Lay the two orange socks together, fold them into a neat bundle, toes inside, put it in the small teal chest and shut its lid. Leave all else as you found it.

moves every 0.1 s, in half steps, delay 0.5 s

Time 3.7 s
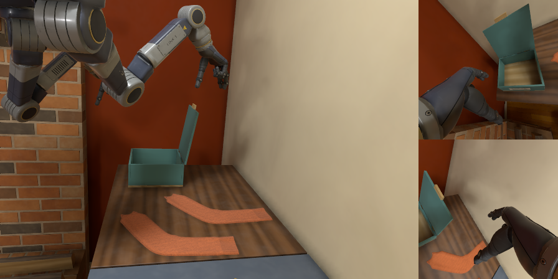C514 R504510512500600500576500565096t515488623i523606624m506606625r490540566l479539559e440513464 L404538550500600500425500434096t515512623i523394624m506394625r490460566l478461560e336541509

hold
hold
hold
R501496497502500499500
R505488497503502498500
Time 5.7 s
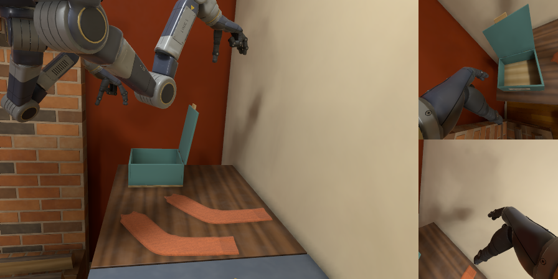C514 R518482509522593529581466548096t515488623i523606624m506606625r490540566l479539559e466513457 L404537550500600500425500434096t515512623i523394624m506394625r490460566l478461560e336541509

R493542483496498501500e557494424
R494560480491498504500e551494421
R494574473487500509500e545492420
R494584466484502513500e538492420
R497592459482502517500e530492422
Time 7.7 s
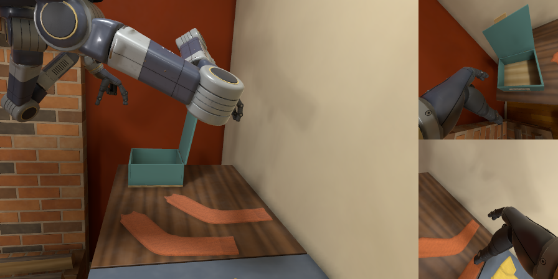C514 R513533475501600501591499541096t515488623i523606624m506606625r490540566l479539559e505508391 L404537550500600500425500434096t515512623i523394624m506394625r490460566l478461560e336541509

hold
R498496497
hold
R498498497
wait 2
R501502490501502502500t500505501i500492501m500495500 L507502481500508500500t500495501i500508501m500505500
R502506482501504502500t500512501i500485501m500488500 L516504463500516500500t500488501i500515501m500512500
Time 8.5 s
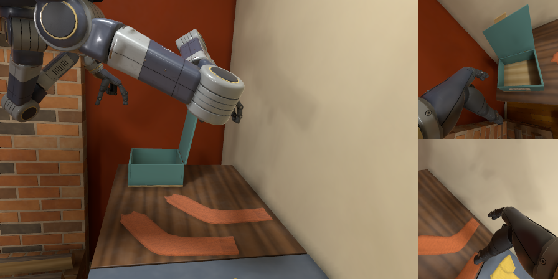C514 R512533474500600500591500541096t515488623i523606624m506606625r490540566l479539559e505508391 L404537550500600500425500434096t515512623i523394624m506394625r490460566l478461560e336541509

R506508472500506500500t500511501i501486501m500488500 L526506445500524500500t500489501i501514501m500512500
R507510467500506500500t500513500i501489500m500488500 L534508432500532500500t500487500i501511500m500512500
R507512464500506500500t500512500i500489500m500488500 L538508427500534500500t500488500i500511500m500512500
R507512464500506500500t500513500i500489500m500488500 L535510426500534500500t500487500i500511500m500512500e510508493
R506512465500506500500t500513500i500489500m500488500 L535510426500536500500t500487500i500511500m500512500
R506512465500508500500t500511500i500488500m500488500e489506469 L535510429499536498500t500489500i500512500m500512500
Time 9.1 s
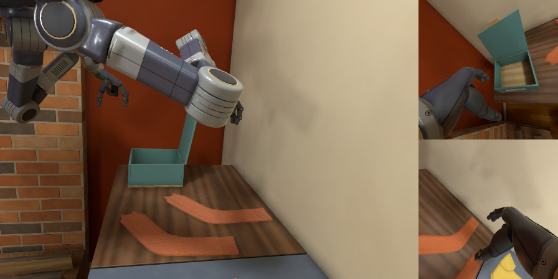C514 R513534472500600500592500539085t515496624i523594626m506598625r490540566l479539559e504509389 L407538545500600500420500441085t515504624i523406626m506402625r490460566l478461560e336542508

R507512467500508500500t500510500i500494500m500488500e489504469 L535510429499536498500t500490500i500506500m500512500
R507514467500506500500t500508500i500494500m500495500 L535510429500534500500t500492500i500506500m500505500
R506514465500506500500t500502500m500496500 L535512429500534500500t500498500m500504500
R506516465500506500500i500499500m500499500 L535512429499534498500i500501500m500501500
R505516468499508498500t500503499i500497499m500496499r500500499 L534512432499534498500t500497499i500503499m500504499r500500499l500500499e521500517
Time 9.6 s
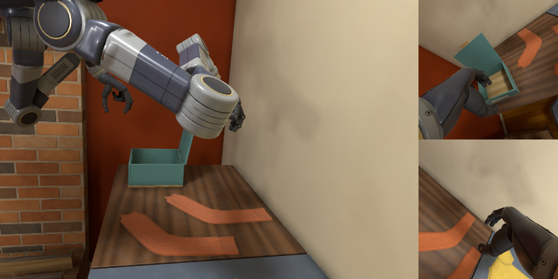C514 R515538463499600500594500533048t515515624i524577626m506580625r490540566l479539559e501512381 L417541525499600500405500470048t515485624i524423626m506421625r490460566l478461560e340545505

R505516468500508500500t500502500i500500499m500499500r501500500 L532512433500536500500t500498500i500500499m501501500
R506516470500506500500t500504499i500498499m500498499r500500499 L532514433500536500500t500496500i500502500m500502500
R506516470500506500500t500505499i499498500m500498499r500500497l500500497 L532514433499534498500t500495499i500502500m500502499r500500497l501499497
R505518468500506500500t500500501i500501500m500501500r499500500l500500501e482504473 L531514434499534498500t500501500i500499500m500499500r500500501l501500500
R505518468500508500500t500498501i500502501r500500501l500500501 L532514436499534498500t500502500r500500501
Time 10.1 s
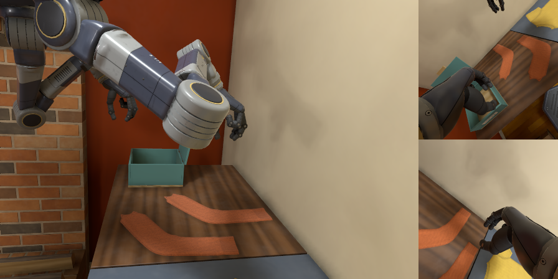C514 R517542454500600500596500527033t515522624i524570626m506570625r490540566l479539559e497515372 L427544506500600500400500502033t515478624i524430626m506430625r490460566l478461560e345546506

R505518468500508500500 L532516436499534498500m500498501l500500502
R504520471500506500500 L530516437499536498500
R504520471500506500500 L530516440499536498500
R504520471500508500500 L530516440500534500500
R503520472500506500500 L528516441500532500500
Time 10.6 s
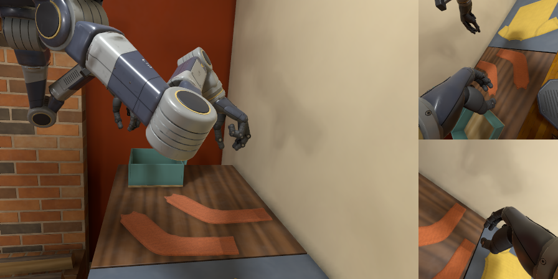C514 R519547445500600500598500521027t515526624i523568625m506568625r490540565l478539559e491518364 L436548488500600500407500536027t515474624i524432625m506432625r490460565l479461558e354545512

R505520475499506498500 L526516445499530498500
R503516479499506498500 L520514458499526498500
R500510486500504500500 L512508471499518498500
R498504494 L504504485499508498500
hold
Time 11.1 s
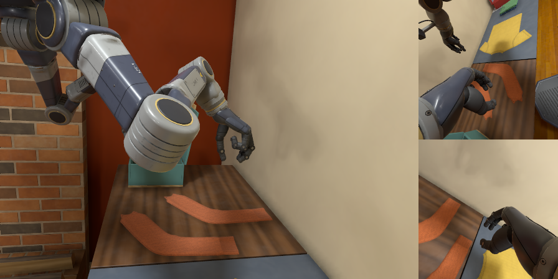C514 R521553437499600501599501514030t515524625i524570626m506570625r490540566l478539559e485521358 L445553470499600500423499564030t515476624i524431625m506430625r490460566l479461560e368543518

hold
hold
hold
hold
R496498501 L496498501
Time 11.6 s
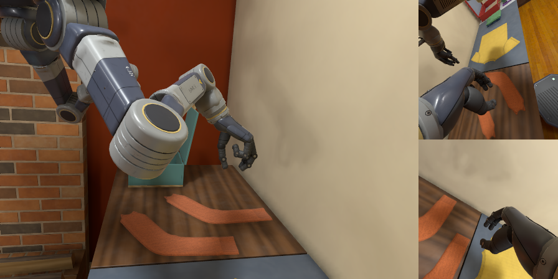C514 R522556433500600500599500511030t515524625i524570626m506570625r490540566l478539559e480523354 L450556462500600500436500576030t515476624i524431625m506430625r490460566l479461560e377541519

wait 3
R497502499 L497502499e500498507
R497512499e504508499 L497512499e500508507
R497526499e504522499 L498526501e499526503
R498538501e503536501 L498538501e499538498
R498548501e498544501 L498548501e495544496
R497548499e498544501 L497548499e495544496
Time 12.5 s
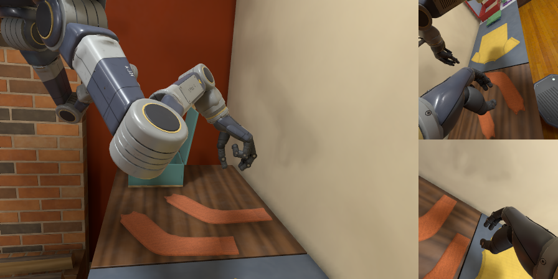C514 R522556433500600500599500511030t515524625i524570626m506570625r490540566l478539559e481523354 L449556462500600500435500576030t515476624i524431625m506430625r490460566l479461560e377541519

R497544499e498544501 L496544498e497542499
R497538499e500542500 L496540498e500540500
R497538499e501540502 L497538499e500540500
R497536499e503538501 L498538501e501540502
R497538499e501540502 L498540501e501540502
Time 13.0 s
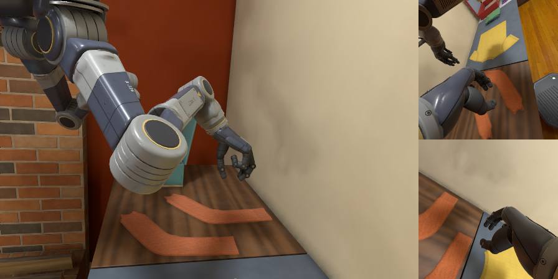C514 R522565433499600500599501511030t515524625i524570626m506570625r490540566l478539559e480530354 L450564462500600500435500576030t515476624i524431625m506430625r490460566l479461560e376548519

R498538501e501540502 L497538499e501540502
R498538501e501540502 L496538501e500540500
R497536499e501540502 L496538501e501540502
R497530499e506538501 L497532499e506538506
R497518499e507526503 L497518499e509526506
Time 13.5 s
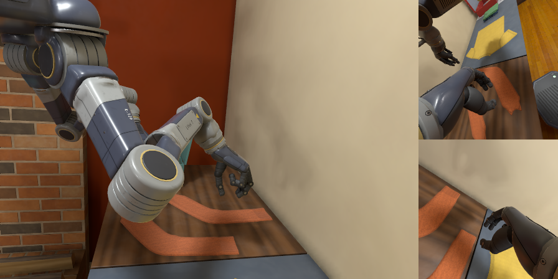C514 R522577433499600500599500511030t515524625i524570626m506570625r490540566l478539559e480541354 L449576462500600500435500576030t515476624i524431625m506430625r490460566l479461560e376560519

hold
hold
hold
hold
hold
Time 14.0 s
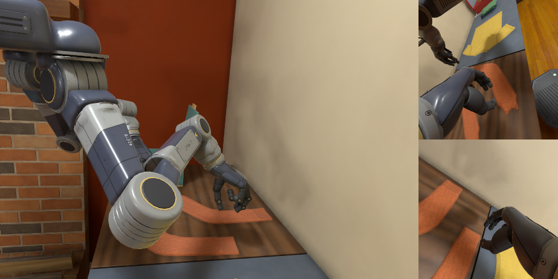C514 R522587433500600500599500511030t515524625i524570626m506570625r490540566l478539559e481552354 L449587462500600500435500576030t515476624i524431625m506430625r490460566l479461560e376571519

R498522501 L498524501
R498546501 L498548501
R498566501 L498568501
R498574501e477520498 L497576502
R498568501 L497570502
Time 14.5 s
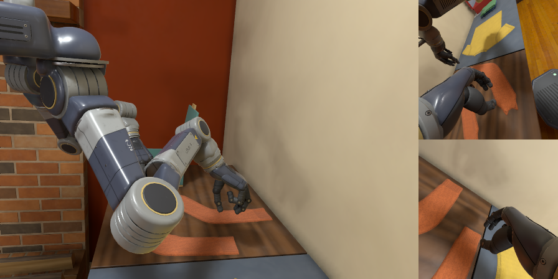C514 R522588433500600500599500511030t515524625i524570626m506570625r490540566l478539559e481553354 L449587462500600500435500576030t515476624i524431625m506430625r490460566l479461560e377572520

R497556499 L498556501
R497542499 L498544501
R498532501 L498534501
R498528501 L497528499
R497524499 L497524499
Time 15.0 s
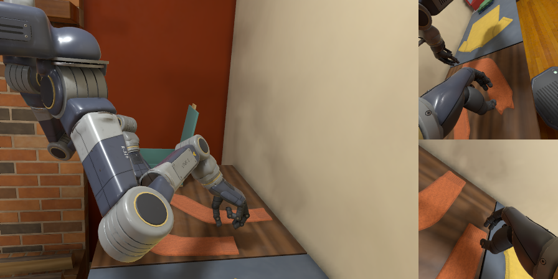C514 R522601434499600500599501511030t515524625i524570626m506570625r490540566l478539559e476558354 L449601462500600500435500576030t515476624i524431625m506430625r490460566l479461560e369577514

R497514499 L498516501
hold
R497506499
Li500500501
Rt500505500i500495500m500497501 Lt500496501i500502501m500504501
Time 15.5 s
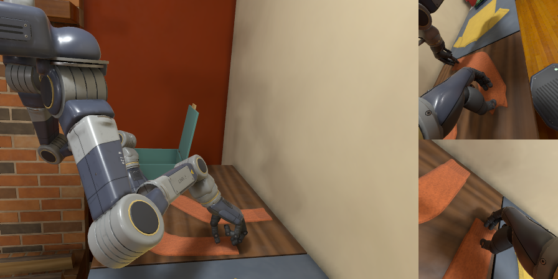C514 R522613434499600500599501511030t515524625i524570626m506570625r490540566l478539559e473561355 L449613463500600500435500576030t515476624i524431625m506430625r490460566l479461560e364579510

Rt500506500m500496501 Lt500496500i500504500m500504500
Ri500494500m500495500 Lt500495500i500505500m500505500
Rt500506500i500494500m500494500 Lt500494500i500505500m500505500
Ri500494500m500495500 Li500505500m500505500
Rt500505500i500494500m500495500 Lt500495500i500505500m500505500
Rt500506500i500494500m500495500 Lt500495500i500506500m500505500
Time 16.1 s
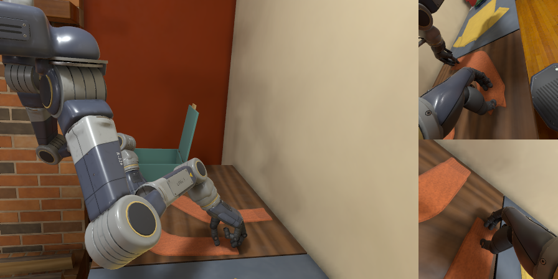C514 R522614434500600501599500511029t515525625i524569626m506569625r490540566l478539559e472562355 L449614462501600499435501576029t515476624i524432625m506431625r490460566l479461560e364579509

Rt500507500i500494500m500495500 Lt500494500i500505500m500505500
R499506498t500507499i500494500m500495500 Lt500495500i500506500m500505500
Rt500504499i500493500m500495500 Lt500494500i500506500m500505500
Rt500502499i500493499m500495500 Lt500494500i500506500m500505500
Ri500494499m500495500 Lt500494500i500507500m500505500
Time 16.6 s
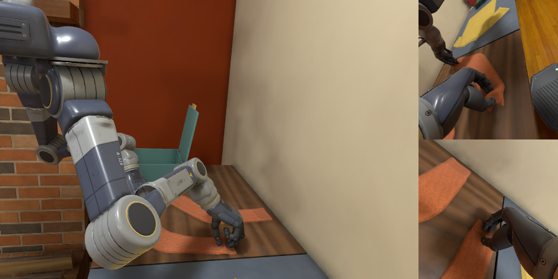C514 R522614434500600501599500511015t515531625i524560626m506561625r490540566l478539559e472562355 L449614462501600499435501576016t515469625i524438625m506439625r490460566l479461560e364579509

Rm500495500 Lt500493500i500507499m500506500
Rm500495500 Lt500492499i499506498m500506499
Rt500506499i499498500m500499499 Lt501494498m500503499
Rt501510497i498496499m500498498r500500497l501500498 Lt501487496i498507497m499507497r500500498l500500498
R497502499t501511497m500498498 L497504502t501486496i498508497r500500497
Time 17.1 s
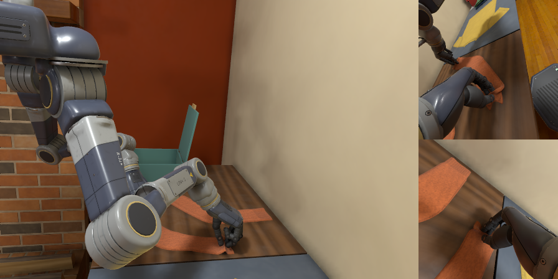C514 R522614434500600501599500511002t515535625i524551626m506553626r490540566l478539559e472562355 L450614462501600499435501576001t515462625i524446626m506446626r490460566l479461560e364579509

R497484499i498496498r500500497l501500497e509492496 L498486501l501500497
R498460501r500500497 L503462501r500500497
R501438504r500500497l500500498 L506440501r500500497l501499498
R506426508r500500497l500500498 L508428502r500500497l500500498
R512418514r500501497l500500498e540474514 L513420506r500500497l500500498e551470541
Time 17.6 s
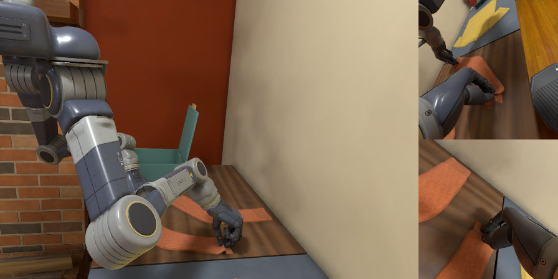C514 R522614434500600501599500511000t515535625i524548625m506550625r490540565l479539559e472562355 L450614462501600499435501576000t515461626i525449626m506448626r490460566l479461559e364579509

R517416518l500501498e549468520 L518416509l500500498
R525420527499498498500e553466530 L524420515500498500500r500499498l500499498
R532428534500496500500r499501499l500501499e555466536 L532428519500496500500
R545444542500494500500l500501499e554466541 L541444526500494500500l500499499
R556460552500490500500r500501499e550468546 L549462530500492500500r499499499l500499499
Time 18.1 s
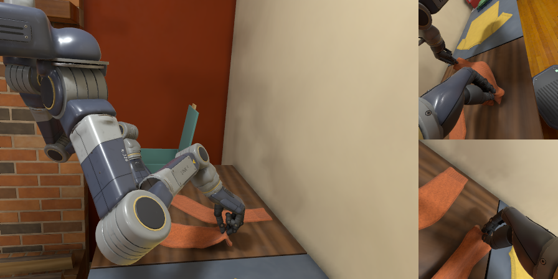C514 R523603435500600500599500511000t515536624i524549625m506550625r490540561l479539555e476559355 L451603463500600500435500576000t514460626i526451625m506448627r490460561l479460555e370577513

R564478556500488500500r500501499e542472549 L553480532500490500500
R563492554502488499500e535476549 L553494532499488498500r499499499
R551498545501490497500 L545498528501490497500
R537498533501494497500 L532498522502494499500
R519498518 L515498512
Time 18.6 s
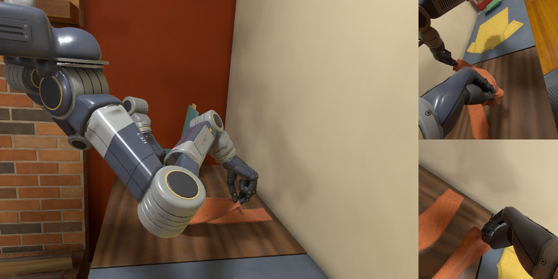C514 R532583443500600500599500514000t515536624i524549625m506550625r490541558l478541553e491550363 L460583468500600500433500574000t514460626i526451625m506448627r491459558l479459553e386567524

L502500503499498498500
hold
hold
hold
hold
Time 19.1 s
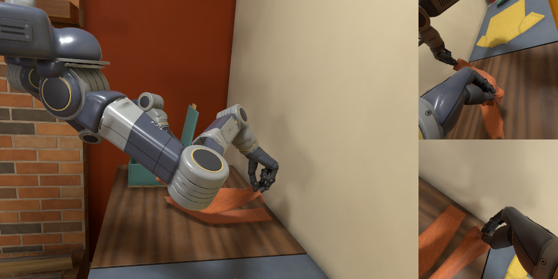C514 R547580456499600500597501523000t515536624i524549625m506550625r490542557l478541552e499544375 L473580476500600500427500569000t514460626i526451625m506448627r490458557l478459552e393561526

hold
hold
R494504502502498492500 L501506502503500501500
R489512505503498483500 L505514504505500504500
R490524514506500479500 L509524511504500507500
R491534525506500477500 L513532520504500507500
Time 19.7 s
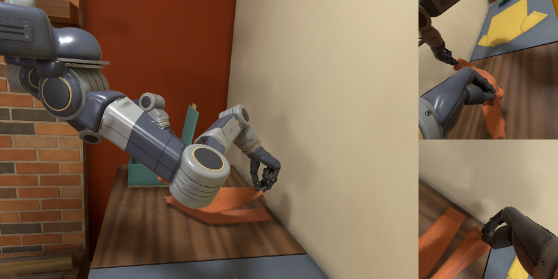C514 R548580457500600500597500523000t515536624i524549625m506550625r490542557l478541552e500544376 L474580476500600500427500568000t514460626i526451625m506448627r490458557l478459552e393561526

R497540538506500477500e492526520 L513540534506500506500
R502544547504500481500 L511544546505500504500
R508546548503500483500 L510546548504500502500
R508548548504500488500 L510546548
R509548547502500492500 L509548547503500501500
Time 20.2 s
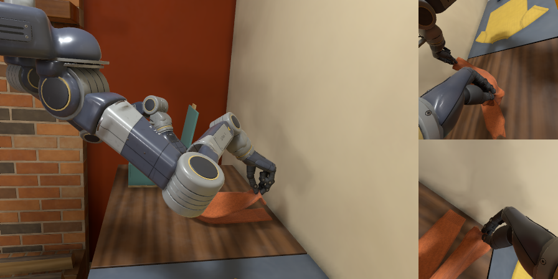C514 R547584459512599503596488523000t515536624i524550625m506550625r490542557l478541552e497548374 L475584478497600503427496568000t514460626i526451625m506448627r490458557l478459552e395561526

R510548544501500494500e502508549 L508548545
R510546544e503504548 L508548545
R509544539e500506548 L506544542500500500500
R504538528e498508537 L504538528
R501530516e495506525 L504532517
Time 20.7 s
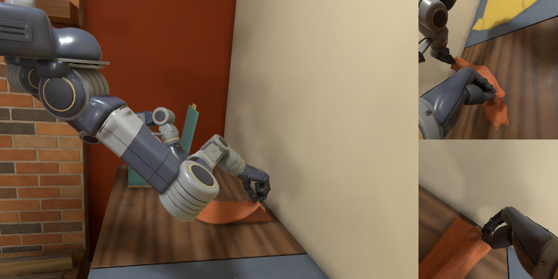C514 R550597472527596507593472523000t515536624i524550625m507550625r490542557l478541552e495555383 L479597490493600506427491568000t514460626i526451625m506448627r490458557l478459552e393562525

R499528506e494506516 L502530506
R497524502 L499528503t501487496i497505498
R500514500499500503500t500504499i500501500m500502500r500500502l501499501 L497516502499500498500t501494498i498500500m500501498r500500502l501500501
R504504502497500507500t500495500i501511501m500512500r500497503l501499504 L495504503498500497500t501506499i499489501m501490499r500500504l500500503
R505502504498500508500t500488500i500516501m500515500r500500505l501497504 L493504504497500495500t501513499i500482500m501482500r500502508l500501504
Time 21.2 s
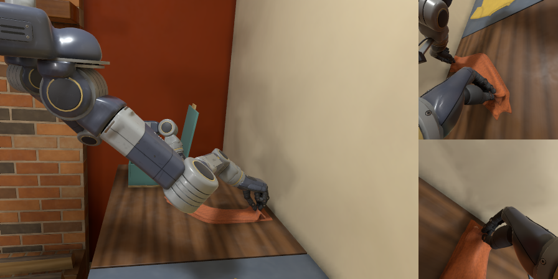C514 R552609482528596507593471523000t515536624i524550625m507550625r490542557l478541552e495557395 L482609500493600507427490568000t514460626i526451625m506448627r490458557l478459552e392563525

R507502503498500508500t500486500i500517500m500516500r500499504l500499505 L493502504497500495500t501517499i500481501m500483500
R506502501498500511500t500486500l500499504 L493502504496500498500i499482499m500486500l500500503
R504502499498500511500t501487501i500505499r500500502l500500502 L494502502496500498500t500506499i499487499m500490499r500500502l500500502
R504502499497500509500t501489501m500501500r500500502l500500501 L494502502498500497500i499490499m500494500
R503502501497500509500t501490502r500500502 L493502504497500495500
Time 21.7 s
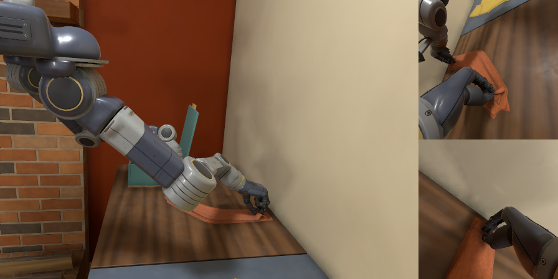C514 R553613483525597506594474523005t515536624i524555626m507557625r490540560l479540555e495557397 L481614501494600506427492568001t515461625i524447626m506444625r490458560l478459554e391565523

R503502501497500509500r500500502 L493502504m500499501l501501501
R503502501498500508500 L494500502496500498500i500500501m500500501
Rt500495501r500500501 L496500501i500501501m500502501
Li500503501m500503500l500501501
Rt500498500 Li501504500m500504500
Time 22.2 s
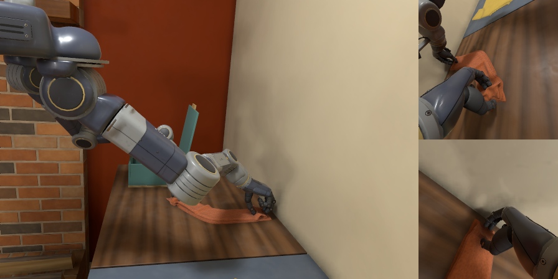C514 R555613483517599504596483523030t515524623i524569625m507570625r490541564l478539559e497555400 L480614503498600502427497568035t515476624i523426624m506427624r490460566l478459558e388566523

Li501504500m500504500
Rt500499501 Li501504500
Rt500499501 Lm500503500l501500500
R496494498t500500501 L497494499
R498476497 L497474499i500502500
